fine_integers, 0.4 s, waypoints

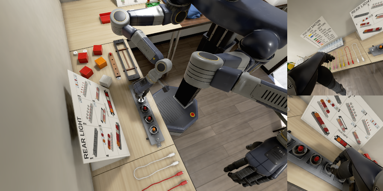R 434 -35 65, 0 0 -100, 96 -30 0, 1, tips 15 36 124, 16 60 125, 7 45 63, -10 43 56, -22 42 51. L 401 438 299, 0 0 -100, -100 0 0, 96, tips 15 12 123, 21 -106 124, 4 -106 125, -13 -107 122, -28 -104 102. Base. Camera 693 272 792, -33 -36 -87, -79 61 4
43378,-3505,6528,25271,18637,-56,120,1501,3621,12406,1562,5961,12507,678,4522,6310,-1018,4332,5568,-2189,4156,5091,40100,43832,29862,22207,-22211,-36,9600,1509,1200,12309,2107,-10566,12423,400,-10619,12530,-1251,-10690,12154,-2812,-10438,10221,0,0,0

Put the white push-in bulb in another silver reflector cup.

43315,-3429,5878,25264,18650,-30,31,1607,4955,11980,1748,4637,12050,674,4529,6309,-1031,4365,5541,-2148,4154,5093,40097,43838,29872,22207,-22217,-53,9600,1509,1200,12309,2107,-10566,12423,400,-10620,12530,-1251,-10690,12154,-2812,-10438,10221,-5,-3,4
